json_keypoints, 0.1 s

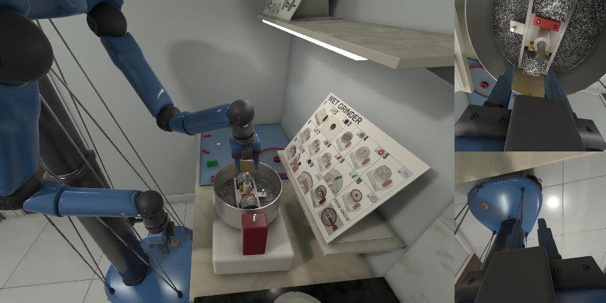R 204 -217 74, -1 0 -100, 0 -100 0, 26. L 508 -63 272, 11 10 -99, -99 -2 -11, 51. Base. Camera 409 -620 758, 4 80 -59, 100 -8 -4
{"right": {"points": [205.2, -216.9, 194.2, 204.5, -194.1, 74.2, 204.5, -239.7, 74.2]}, "left": {"points": [494.6, -74.7, 391.0, 472.2, -63.5, 268.4, 543.0, -62.0, 276.3]}, "base": [0.0, 0.0, 0.000]}

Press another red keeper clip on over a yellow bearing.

{"right": {"points": [204.9, -216.1, 194.4, 204.3, -193.5, 74.4, 204.3, -239.1, 74.5]}, "left": {"points": [481.5, -17.0, 394.3, 470.9, -13.4, 269.7, 540.6, -8.8, 284.3]}, "base": [-0.1, 0.1, 0.000]}
